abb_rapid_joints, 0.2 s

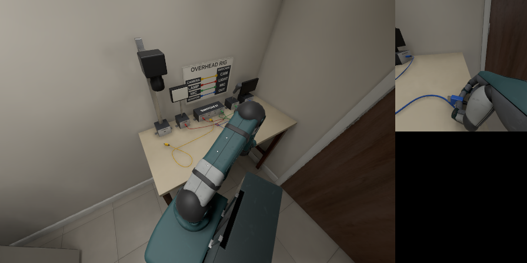R joints 100 52 114 -41 58, -5 -602 869, 42 -55 -72, -79 -61 0, 1, tips 18 34 107, 19 56 108, 7 45 63. Torso joints 677. Base. Head -59 47. Camera -19 105 1629, 36 -59 -73, -86 -52 0
MoveAbsJ [99.7,51.8,113.6,-40.7,58.1], vmax, fine, tool0;
g_MoveTo 0.8;
Set_thumb [18.5,34.4,107.0];
Set_index [18.8,55.8,108.2];
Set_middle [6.8,44.7,63.1];
Set_torso [677.0];
Set_base [0.0,0.0,0.0];
Set_head [-58.8,46.6];

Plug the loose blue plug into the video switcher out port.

MoveAbsJ [99.2,51.5,115.7,-42.1,58.4], vmax, fine, tool0;
g_MoveTo 0.0;
Set_thumb [20.1,52.9,95.1];
Set_index [22.7,38.1,96.0];
Set_middle [6.8,44.7,63.0];
